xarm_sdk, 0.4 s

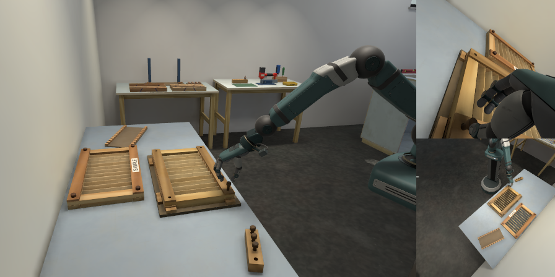R 474 507 105, 1 1 -100, 65 76 1, 26, tips 15 26 124, 24 68 125, 6 68 125. Base. Camera -205 1100 617, 75 -55 -37, -57 -82 5
arm.set_servo_cartesian([474.3, 506.5, 104.5, 179.2, 0.2, 139.6])
arm.set_gripper_position(233)
arm.move_thumb(14.8, 26.4, 124.2)
arm.move_index(23.9, 67.8, 124.8)
arm.move_middle(6.2, 67.5, 125.1)
base.move(0.0, 0.0, 0.0)

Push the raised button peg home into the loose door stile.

arm.set_servo_cartesian([484.1, 518.0, 89.8, 179.9, 0.2, 139.6])
arm.set_gripper_position(234)
arm.move_thumb(14.9, 26.5, 124.2)
arm.move_index(24.0, 67.7, 124.8)
arm.move_middle(6.5, 68.0, 125.1)
